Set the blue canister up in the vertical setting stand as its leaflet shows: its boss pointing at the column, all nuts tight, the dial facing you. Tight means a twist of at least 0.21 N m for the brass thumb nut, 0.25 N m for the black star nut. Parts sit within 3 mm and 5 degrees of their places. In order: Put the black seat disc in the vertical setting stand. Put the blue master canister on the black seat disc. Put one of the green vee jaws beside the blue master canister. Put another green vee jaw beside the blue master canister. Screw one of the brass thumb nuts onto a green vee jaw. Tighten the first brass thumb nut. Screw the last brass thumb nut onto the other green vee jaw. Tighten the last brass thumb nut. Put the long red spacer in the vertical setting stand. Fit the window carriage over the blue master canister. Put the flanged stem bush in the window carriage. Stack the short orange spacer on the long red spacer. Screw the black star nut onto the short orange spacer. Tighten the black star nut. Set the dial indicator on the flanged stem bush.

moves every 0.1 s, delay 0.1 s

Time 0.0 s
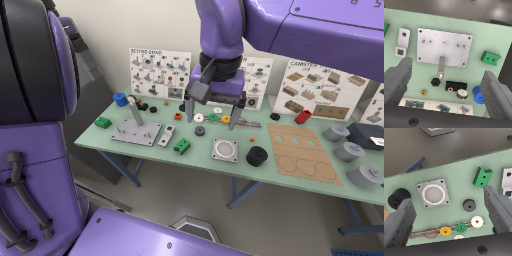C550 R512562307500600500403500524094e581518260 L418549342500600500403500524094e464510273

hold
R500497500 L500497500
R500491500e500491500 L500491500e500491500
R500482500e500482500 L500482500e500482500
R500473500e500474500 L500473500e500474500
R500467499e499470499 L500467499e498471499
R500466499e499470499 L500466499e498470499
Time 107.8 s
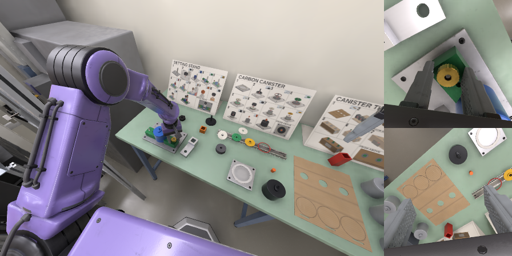C550 R599562283500600500441500581094e627545214 L475649354500600500408500462039e458529304

hold
hold
L500500500
hold
L500500500500500500480
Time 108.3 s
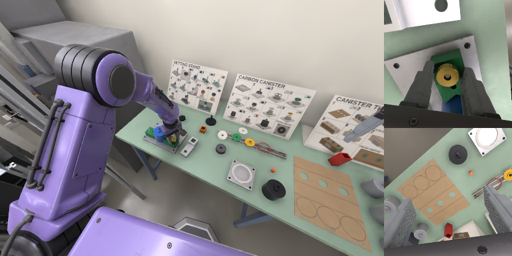C550 R599562283500600500441500581094e627545214 L475649354500600500419500442039e460529303

hold
hold
hold
L500500500500502500500
L500500500500514500500
L500500500500528500500
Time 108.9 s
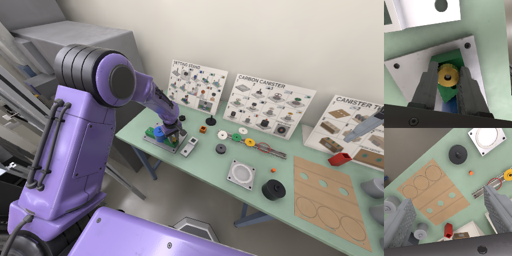C550 R599562283500600500441500581094e627545214 L475649354500600500418500443028e460529303

L500500500500546500500
L500500500500559500500
L500500500500567500500
L500500500500571500500e465505510
L500500500500572500500
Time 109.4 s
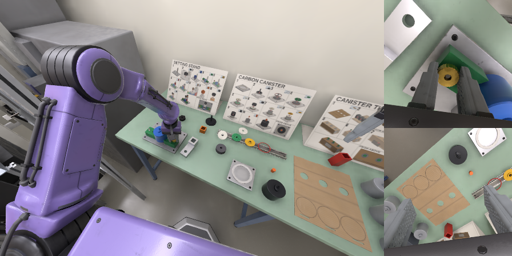C550 R599562283500600500441500581094e627545214 L475649354500600500400500509028e453530305

L500500500500573500500
L500500500500573500500
L500500500500573500500
L500500500500572500500
L500500500500572500500
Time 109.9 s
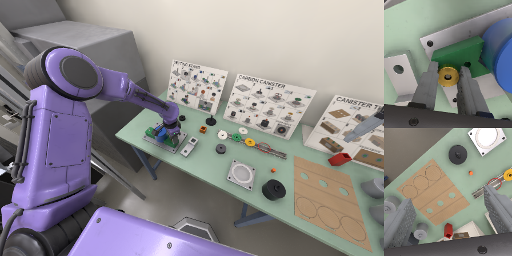C550 R599562283500600500441500581094e627545214 L475649354500600500455500589028e440533309

L501500500500572500500
L501500499500573500500e467521507
L501500499500573500500
L501500499500573500500
L500500499500572499500
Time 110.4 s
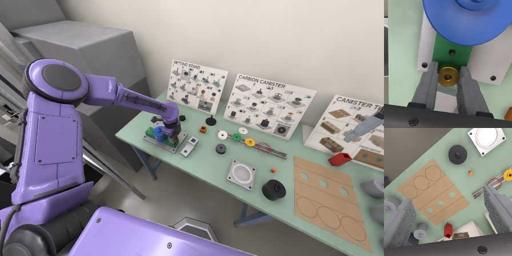C550 R599562283500600500441500581094e627545214 L475649354500600500552500586028e428540311

L500500499500572499500
L500500499500572499500
L500500499500573500500e479523503
L500500499500573500500
L500500499500571500500
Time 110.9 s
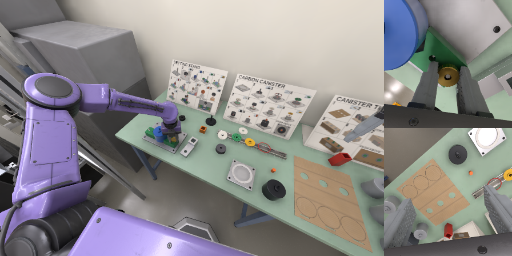C550 R599562283500600500441500581094e627545214 L475649354500600500600500502028e418548313

L500500499500564500500
L500500499500553500500
L500500499500536500500
hold
hold
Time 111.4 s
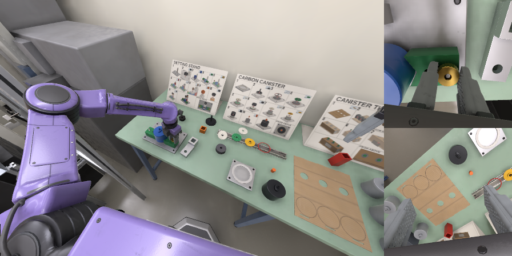C550 R599562283500600500441500581094e627545214 L475650354500600500575500434028e413554314

hold
hold
hold
L500500500500502500515
hold
hold
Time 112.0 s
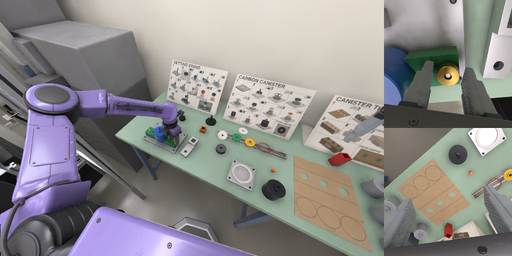C550 R599562283500600500441500581094e627545214 L475650354500600500572500431043e413554313

hold
L500496500
L500489500e496500498
L497476499500497500500e491493493
L491461498500492500500
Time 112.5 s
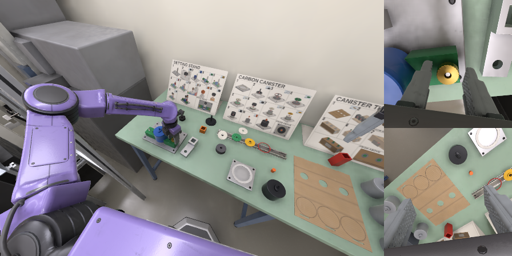C550 R599562283500600500441500581094e627545214 L475648354500600500572500430043e413554313

L481456496500483500500
L468461493499471500500
L457474490499462500500
L451485489499456500500
L449493488499454500500
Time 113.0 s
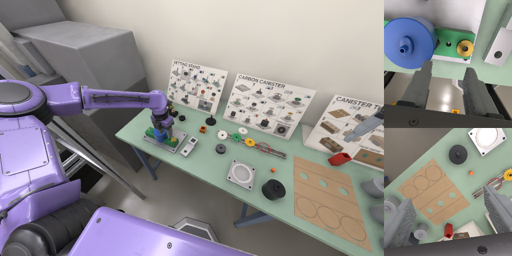C550 R599562283500600500441500581094e627545214 L464633352501600501590500457043e404548306

L449497488499453501500e465502469
L450498489499453501500
L452498492499453501500
L456498499499453501500
L463499508499453501500
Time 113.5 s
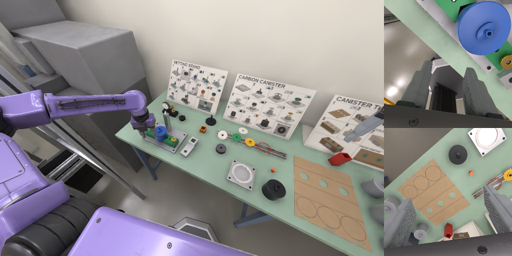C550 R599562283500600500441500581094e627545214 L445631349501600500598499520043e390548293

L472499520499453501500
L481498532500453501500e514489511
L487497542500454501500
L492498547500454500500
L494498550500454500500
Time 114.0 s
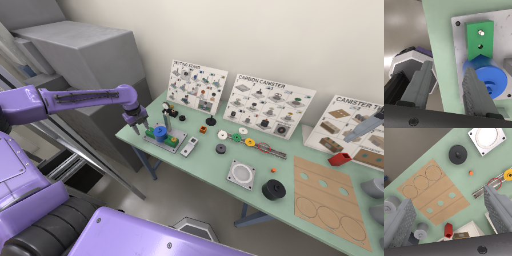C550 R599562283500600500441500581094e627545214 L435631359500600499566500575043e391546293

L496498551500454500500
L497497551501455500500
L497497549501456501500
L498497543501462501500
L498498533501471500500
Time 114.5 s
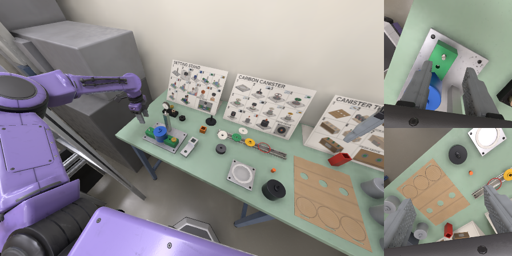C550 R599562283500600500441500581094e627545214 L433630379500600499509501600043e406543304

L499499521501482500500
L499499511501491500500
hold
hold
L500500500
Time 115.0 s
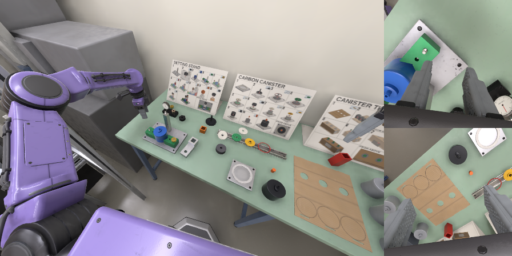C550 R599562283500600500441500581094e627545214 L433630386500600499488501599043e413545310

hold
B501500499
B509500494
B523500485
B538499476
B549499468
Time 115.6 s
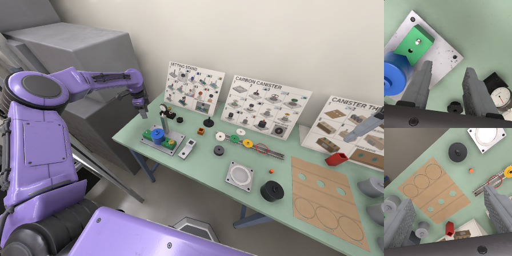C549 R599561284500600501441500581094e628546216 L433629387500600501488499599043e413545309

R504503507 L504504506 B555498464
B555498464
B550498468
B540499476
B525500485
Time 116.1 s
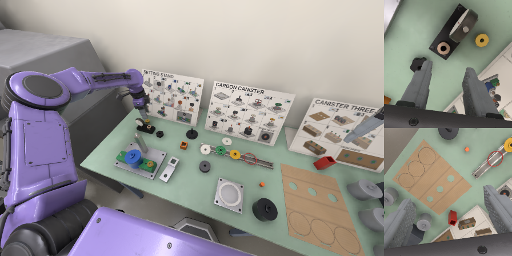C550 R599562283500600500441500581094e626545212 L433630385500600499488501599043e412545306

L497498497
R497498496
hold
hold
hold
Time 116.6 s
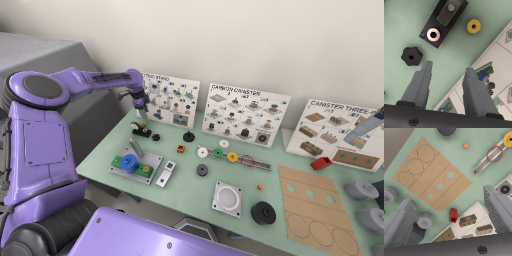C549 R599562283500600500441500581094e628545215 L433630386500600500488500599043e414545311

hold
hold
hold
hold
hold
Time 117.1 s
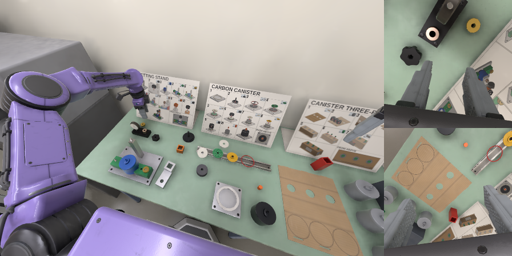C550 R599562283500600500441500581094e627545214 L433630386500600500488500599043e413545310

hold
L498502502500497500500
L495503503500492500500
L490506506500484500500
L485510509500476500500
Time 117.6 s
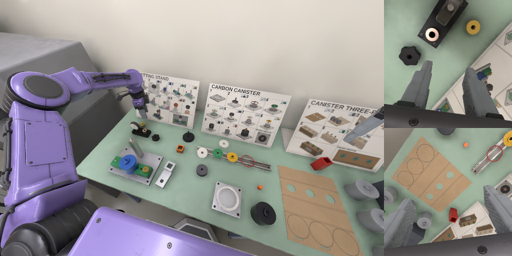C550 R599562283500600500441500581094e627545214 L432631386500600500483500599043e413545310

L480513513500468500500
L477516515500463500500
L476518517500460500500
L476522516500460500500
L478529514501464500500
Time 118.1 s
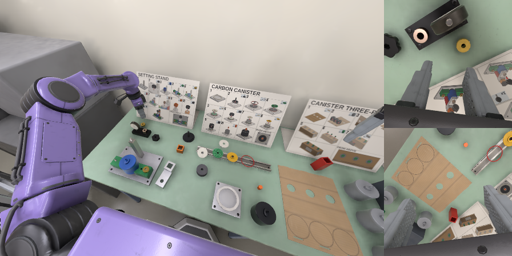C550 R599562283500600500441500581094e627545214 L425635391500600499446501584043e416550313

L482534512501471500500
L488532508501481500500
L494526504
L498516501
hold
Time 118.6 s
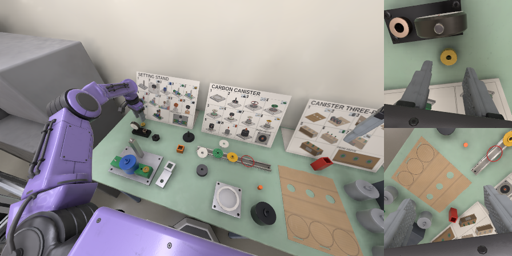C550 R599562283500600500441500581094e627545214 L418648395500600500418501558043e420560317

hold
hold
hold
L499506500500500501507
L499513500
L499525500
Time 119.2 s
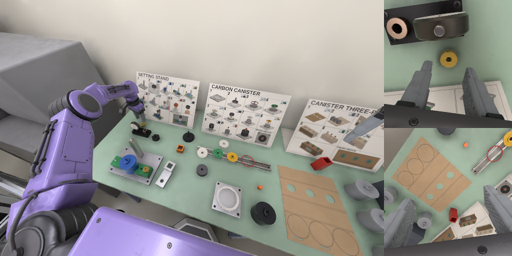C550 R599562283500600500441500581094e627545214 L418649395500600500418500557043e420562318

L499533500
L499534499
L499528500
L499517499
hold
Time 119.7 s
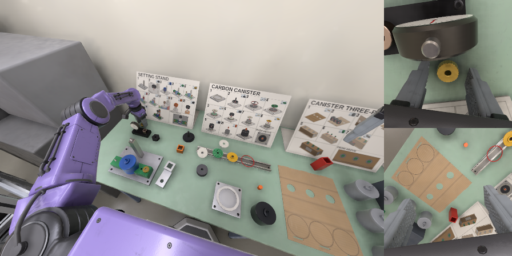C550 R599562283500600500441500581094e627545214 L418660395499600500418500557050e421569320

hold
hold
hold
hold
L500500500500499500469
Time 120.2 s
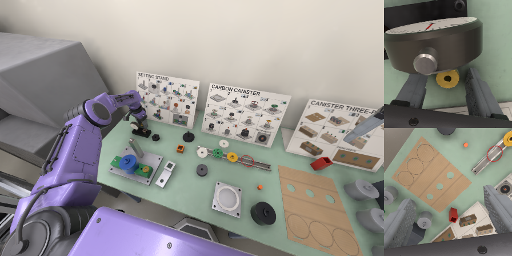C550 R599562283500600500441500581094e627545214 L418663395499600500418500557050e422570320

hold
hold
hold
L500496500
L500491500
L501479500
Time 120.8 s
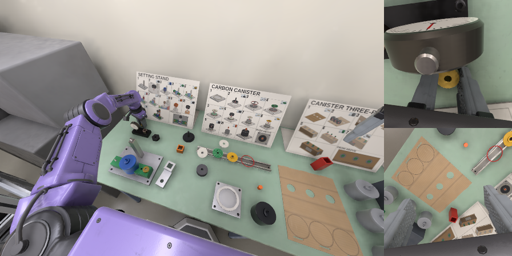C550 R599562283500600500441500581094e627545214 L418663395499600500418500557028e422570320

L502464499500499500500
L506450497500494500500
L513441494500488500500e493457489
L521443490499480500500e499455487
L530452486499472500500
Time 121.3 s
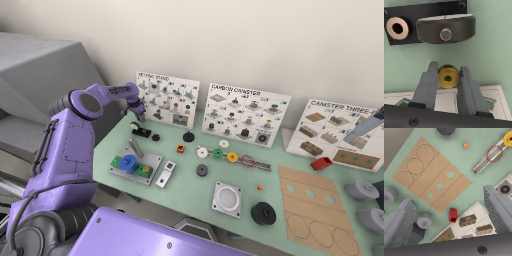C550 R599562283500600500441500581094e627545214 L419649394499600500415499552028e420559317

L535463483499466499500
L538473481499462499500
L538479481499462500500
L536483482499464500500
L531486485500469500500
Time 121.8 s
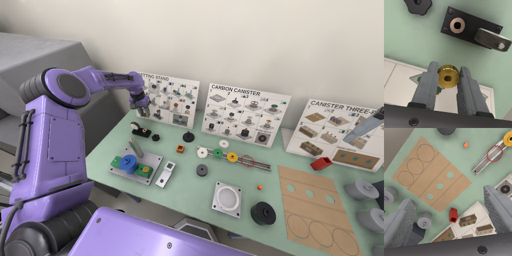C550 R599562283500600500441500581094e627545214 L432634388500600500401500511028e424543313

L523490489500477500500
L514494493500485500500
L507497496
hold
hold
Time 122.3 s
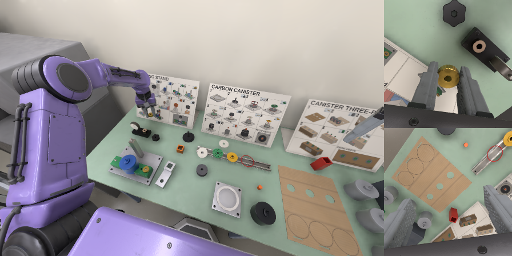C550 R599562283500600500441500581094e627545214 L441630384500600500402500480028e430536310

hold
hold
B496500504
B485500515
B470499531
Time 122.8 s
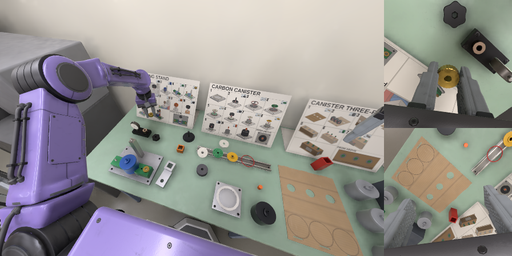C550 R599562283500600500441500581094e627545214 L441630383500600499402499479028e431536310

R497498495 L497497495 B456498548
L494496494 B446497558
R495497495 B443496560
B446496557
L502500501 B454497547
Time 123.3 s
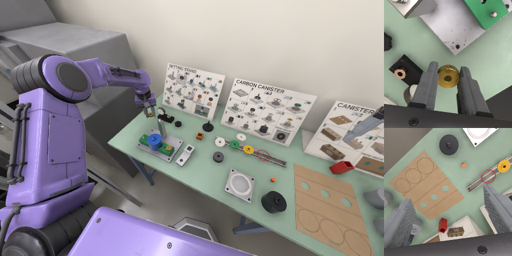C550 R599562284500600500441500581094e628545215 L441630384500600500402500479028e431536311

B467498533
R505502503 L504501503 B483499517
L504502504
hold
hold
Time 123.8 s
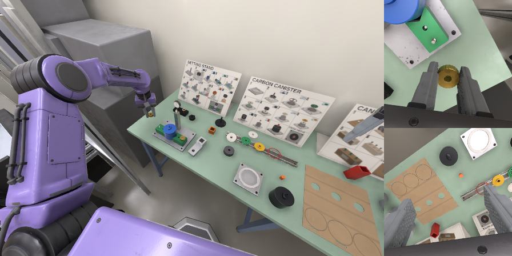C550 R599562284500600500441500581094e627545215 L441630384500600500402500479028e431536311

R500500499
hold
hold
hold
hold
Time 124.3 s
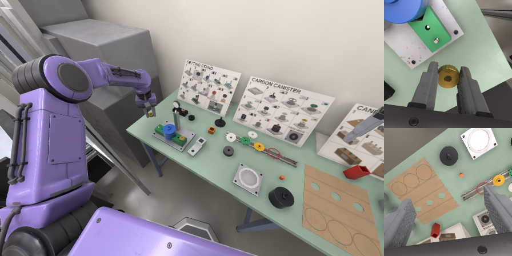C550 R599562283500600500441500581094e627545215 L442630384500600500402500479028e431536311

hold
hold
hold
L502499498500498500500
L505499497500495500500
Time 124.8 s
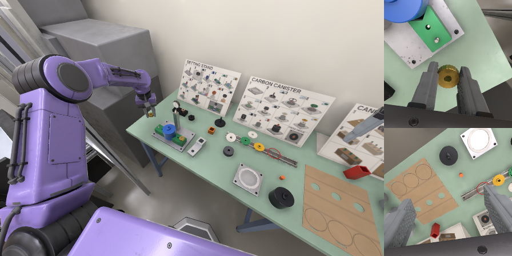C550 R599562283500600500441500581094e627545214 L442630384500600500402500479028e431536310

L511500495500490500500
L515500493500485500500
L519504491500482500500
L518508490500481500500
L514514492500486500500
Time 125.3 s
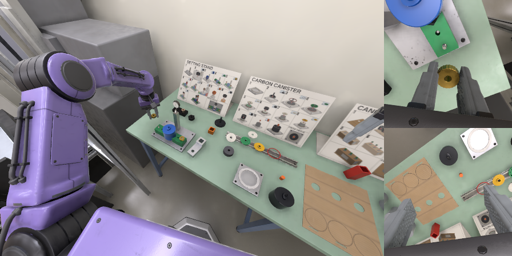C550 R599562283500600500441500581094e627545214 L447631382500600500407500463028e434534310

L508516496
L503513498
L501508500
hold
hold
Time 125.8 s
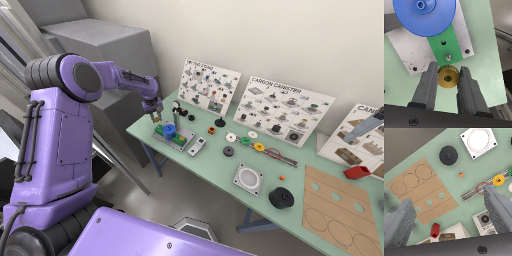C550 R599562283500600500441500581094e627545214 L449636380500600500411500454028e438535310

hold
hold
L499506500
L499514499
L499524499
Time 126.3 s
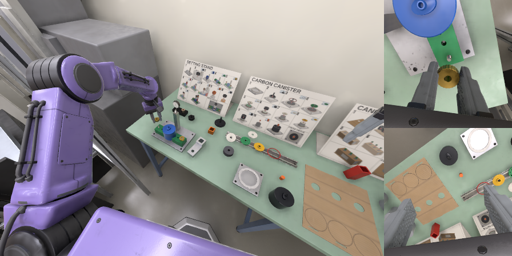C550 R599562283500600500441500581094e627545214 L449637380500600500411500454028e438536311

L499530499501500500500
L499528499
L499522500
L500515500
L500512500
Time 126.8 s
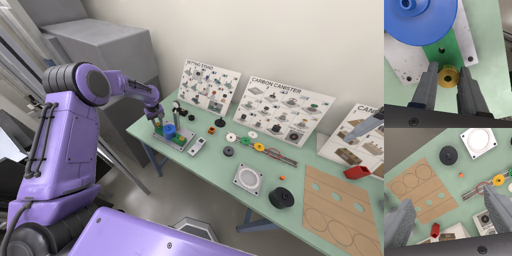C550 R599562283500600500441500581094e627545214 L449647380500600500411500454028e438540313

hold
L500504500
hold
hold
L500500500500513499500
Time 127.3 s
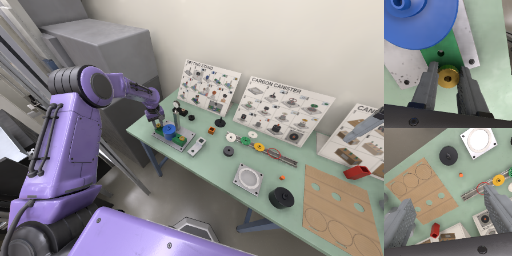C550 R599562283500600500441500581094e627545214 L449649380500600500411500454028e439542315

L500500500500527499500
L500500500500545500500
L501500500500558500500
L501500500500566500500e474508500
L501500500500569500500
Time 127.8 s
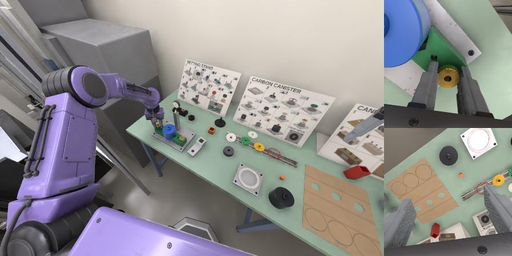C550 R599562283500600500441500581094e627545214 L449649380500600500400500502028e435543315

L501500500500570500500
L501500499500570500500
L501500499500571500500
L501500499500571500500
L501500499500571500500
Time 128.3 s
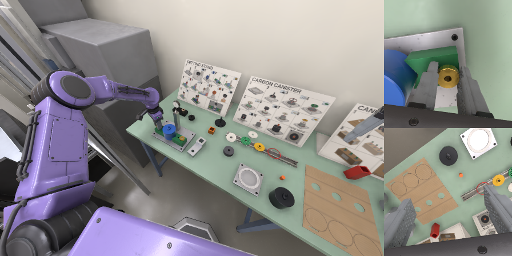C550 R599562283500600500441500581094e627545214 L449649380500600500445500584028e425547314

L501500499500570500500e479515499
L501500499501571500500
L502500499501571500500
L502500499501571500500
L502500499501570500500
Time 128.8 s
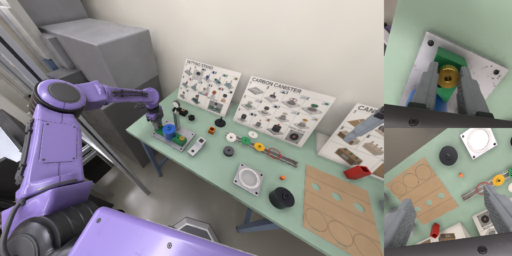C550 R599562283500600500441500581094e627545214 L449649380500600500539500592028e417552314

L501500499500570500500e484516498
L501500498500571500500
L501500498500571500500
L501500498500571500500
L501500498500571500500
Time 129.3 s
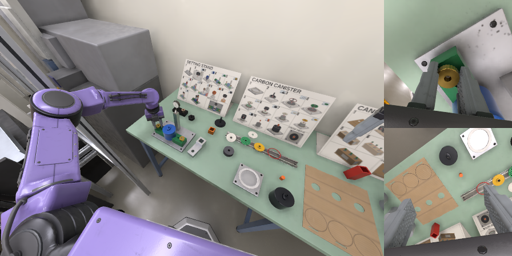C550 R599562283500600500441500581094e627545214 L449649380500600500598500518028e412558314

L501500498500569500500
L501500498500562500500e491513498
L500500498500551500500
L500500498500534500500
hold
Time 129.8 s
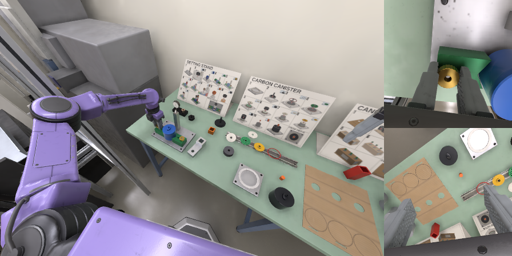C550 R599562283500600500441500581094e627545214 L449649380500600500582500442028e408563313

hold
hold
hold
hold
L500500498500500500511
hold
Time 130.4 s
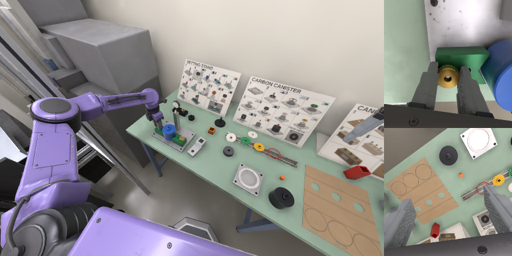C550 R599562283500600500441500581094e627545214 L449650380500600500571500430028e407564313

hold
hold
L500500500500492500500
L500500501500479500500
L500500500500462500500
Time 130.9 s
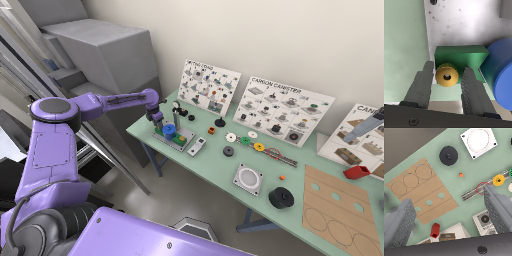C550 R599562283500600500441500581094e627546214 L449650380500600501572500431039e407564313

L500499500500446500500
L500500499500434500500e507489501
L500499500500428500500
L500500500500426499500
L500500500500425499500
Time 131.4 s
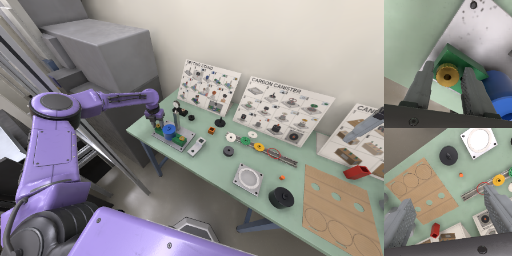C550 R599562283500600500441500581094e627545214 L449649380500600501600500495039e410560314

L500500500500425499500e512486502
L500500500499425500500
L500499500499425500500
L500499500499425500500
L500499500500425500500e516486501
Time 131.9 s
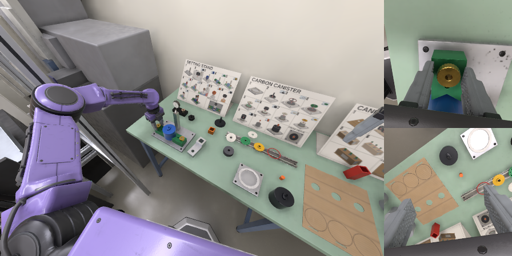C550 R599562283500600500441500581094e627545214 L449650380500600500555500584039e415554314

L500499500500425500500
L500500500500425500500
L500500500500426500500
L500500500500426499500
L500499500500425499500
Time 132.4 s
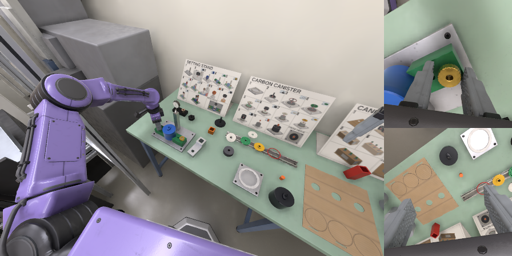C550 R599562283500600500441500581094e627545214 L449649380500600500455500589039e423548315

L500499500500425499500e522489500
L499500500499425500500
L500500500500425500500
L500499501500425500500
L500499501500425500500
